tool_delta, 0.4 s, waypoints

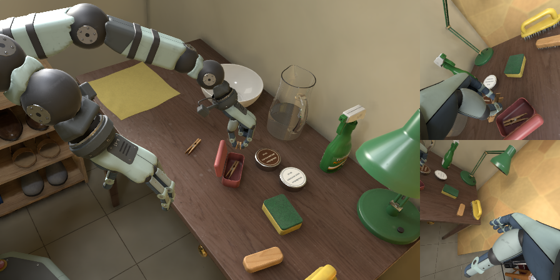R -77 485 368, 0 100 0, 99 0 -15, 81, tips 13 -10 103, 18 89 104, 3 90 105, -11 90 102. L 130 694 690, -1 98 -17, -98 2 18, 3, tips 13 -27 104, 13 -48 105, 6 -38 54, -9 -36 49. Camera 826, 5 70 71, 100 -8 0

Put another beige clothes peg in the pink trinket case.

R500500500500500500500 L494496542500500500497t501494498i501506498m500500499r500501500
